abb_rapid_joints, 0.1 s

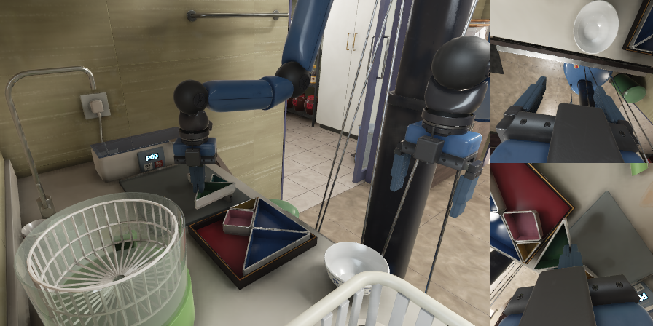R joints -4 12 85 0 -97 -50, 513 -186 93, 0 0 -100, 80 -59 0, 2. L joints 4 -23 138 0 -114 -4, 275 230 186, 0 0 -100, 0 -100 0, 94. Torso joints 816. Base. Camera 800 427 473, -52 -74 -43, -82 58 -1
T_ROB_R: MoveAbsJ [-3.9,12.3,84.8,-0.1,-96.9,-49.7], vmax, fine, tool0;
T_ROB_R: g_MoveTo 2.5;
T_ROB_L: MoveAbsJ [4.1,-23.4,137.6,0.0,-114.2,-4.1], vmax, fine, tool0;
T_ROB_L: g_MoveTo 94.0;
Set_torso [816.3];
Set_base [0.0,0.0,0.0];

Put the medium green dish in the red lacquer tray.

T_ROB_R: MoveAbsJ [-6.8,14.9,81.3,-0.1,-96.1,-56.3], vmax, fine, tool0;
T_ROB_R: g_MoveTo 0.2;
T_ROB_L: MoveAbsJ [4.1,-23.4,137.5,0.0,-114.2,-4.2], vmax, fine, tool0;
Set_base [-0.1,0.0,0.0];
